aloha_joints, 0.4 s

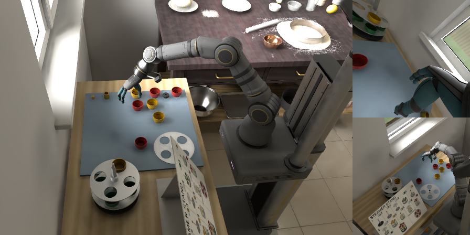R joints 39 38 9 79 33 43 -71, 559 -214 147, -1 0 -100, 95 30 -1, 65, tips 13 1 105, 18 78 106, 3 78 106. Torso joints 562. Base. Camera 588 807 1095, -16 -68 -72, -99 15 8
[0.683, 0.669, 0.165, 1.383, 0.568, 0.750, -1.234, 0.80, 0.013, 0.001, 0.105, 0.018, 0.078, 0.106, 0.003, 0.078, 0.106, 0.562, 0.000, 0.000, 0.000]

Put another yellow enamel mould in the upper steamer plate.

[0.839, 0.867, 0.142, 1.134, 0.561, 0.825, -1.387, 0.80, 0.013, 0.000, 0.104, 0.018, 0.078, 0.106, 0.004, 0.078, 0.106, 0.562, 0.000, 0.000, 0.000]
